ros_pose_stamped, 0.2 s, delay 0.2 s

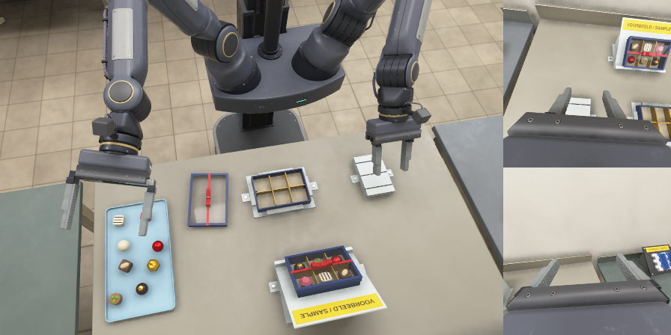R 621 -476 309, 92 -30 -24, -26 -95 16, 110. L 560 135 147, 67 -3 -74, -4 -100 0, 60. Camera 827 -290 851, -43 12 -89, 23 97 3
right_pose: {position: {x: 0.6208, y: -0.4756, z: 0.3093}, orientation: {x: 0.786, y: -0.058, z: 0.599, w: 0.145}}
right_gripper: {position: 0.1100}
left_pose: {position: {x: 0.5598, y: 0.1351, z: 0.1468}, orientation: {x: 0.933, y: -0.018, z: 0.358, w: 0.010}}
left_gripper: {position: 0.0596}

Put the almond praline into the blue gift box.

right_pose: {position: {x: 0.6388, y: -0.5232, z: 0.2162}, orientation: {x: 0.829, y: -0.176, z: 0.509, w: 0.153}}
left_pose: {position: {x: 0.5597, y: 0.1351, z: 0.1468}, orientation: {x: 0.933, y: -0.018, z: 0.358, w: 0.010}}
